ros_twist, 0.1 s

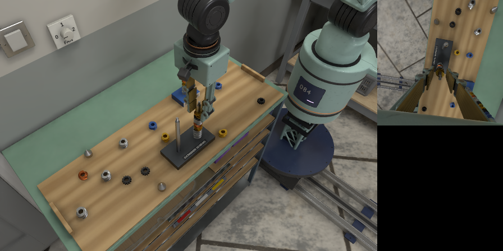R 722 -122 174, 0 0 -100, 4 -100 0, 43. Camera 1145 269 858, -42 -43 -80, -72 69 0

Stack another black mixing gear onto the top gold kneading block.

twist: {linear: {x: -0.064, y: -0.001, z: 0.015}, angular: {x: 0.00, y: 0.00, z: 0.00}}
gripper: {position: 0.043}
